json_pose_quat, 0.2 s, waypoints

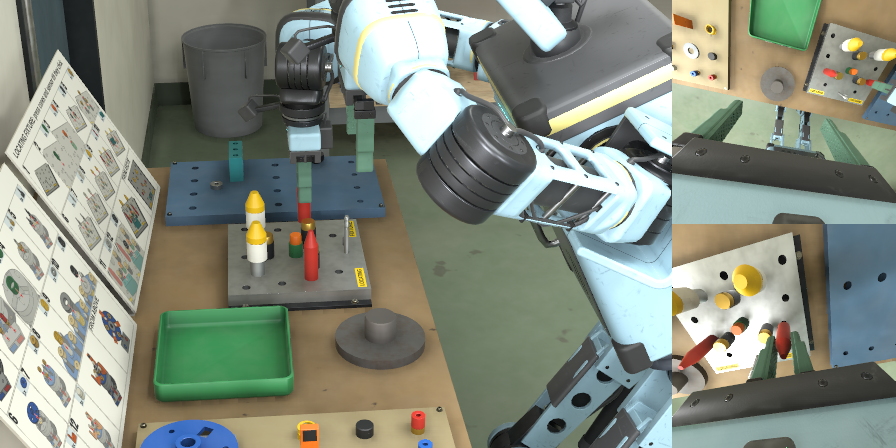R 458 -113 81, 0 -1 -100, 0 -100 1, 20. L 401 163 281, 0 0 -100, 0 -100 0, 110. Base. Camera 541 1476 855, -7 -88 -46, -100 9 0
{"right": {"position": [0.458, -0.113, 0.081], "rotation": [0.003, 1.000, 0.001, -0.002], "gripper": 0.020}, "left": {"position": [0.401, 0.163, 0.281], "rotation": [0.000, 1.000, 0.001, 0.000], "gripper": 0.110}, "base": [0.000, 0.000, 0.000]}

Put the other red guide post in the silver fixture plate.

{"right": {"position": [0.457, -0.114, 0.077], "rotation": [-0.001, 1.000, 0.001, -0.004], "gripper": 0.000}}
